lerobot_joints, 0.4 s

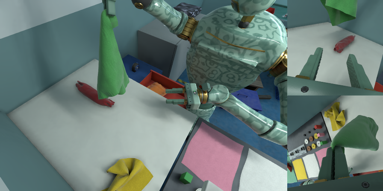R joints 141 34 -71 50 150 -132 88, 615 -278 1275, 43 38 -82, -11 -88 -47, 2. L joints 84 27 -86 124 13 -48 84, 503 -104 953, 55 -82 -14, -83 -55 0, 45. Torso joints 190. Base. Camera 854 4 1405, -50 -34 -79, -61 79 4
{"right_j1.pos": 140.8, "right_j2.pos": 34.4, "right_j3.pos": -70.8, "right_j4.pos": 49.9, "right_j5.pos": 149.8, "right_j6.pos": -132.1, "right_j7.pos": 88.3, "right_grip.pos": 2, "left_j1.pos": 84.2, "left_j2.pos": 26.8, "left_j3.pos": -85.7, "left_j4.pos": 124.1, "left_j5.pos": 12.8, "left_j6.pos": -48.4, "left_j7.pos": 84.3, "left_grip.pos": 41, "t1.pos": 189.6, "forward.pos": 0.0, "left.pos": 0.0, "turn_left.pos": 0.0}

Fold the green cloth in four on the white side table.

{"right_j1.pos": 140.8, "right_j2.pos": 34.4, "right_j3.pos": -70.7, "right_j4.pos": 49.9, "right_j5.pos": 149.8, "right_j6.pos": -132.1, "right_j7.pos": 88.3, "right_grip.pos": 3, "left_j1.pos": 84.2, "left_j2.pos": 26.8, "left_j3.pos": -85.7, "left_j4.pos": 124.1, "left_j5.pos": 12.8, "left_j6.pos": -48.3, "left_j7.pos": 84.3, "left_grip.pos": 41, "t1.pos": 189.6, "forward.pos": -0.1, "left.pos": 0.0, "turn_left.pos": 0.0}
